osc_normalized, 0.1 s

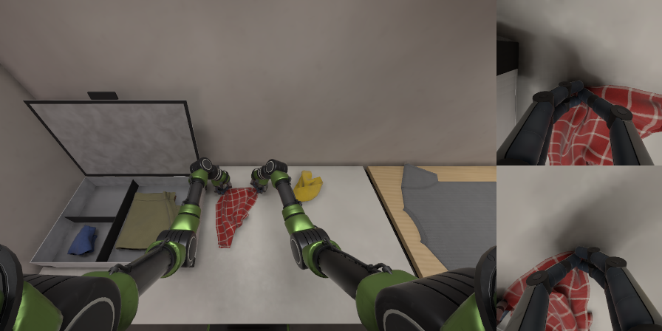R 623 -57 17, 0 0 -100, -45 -89 0, 0, tips 0 -6 145, 12 3 146, -12 3 146. L 613 135 17, 0 0 -100, 21 -98 0, 0, tips 0 6 145, 12 -3 147, -12 -3 146. Base. Head 0 52. Camera 109 0 882, 62 0 -79, 0 -100 0

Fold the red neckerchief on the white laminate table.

[-0.010, -0.006, 0.043, 0.000, -0.013, 0.014, 1.00, 0.000, 0.000, 0.000, 0.000, 0.000, 0.000, 0.000, 0.000, 0.000, -0.010, -0.006, 0.049, 0.000, -0.027, -0.014, 1.00, 0.000, 0.000, 0.000, 0.000, 0.000, 0.000, 0.000, 0.000, 0.000, 0.000, 0.000, 0.000, 0.000, 0.000]
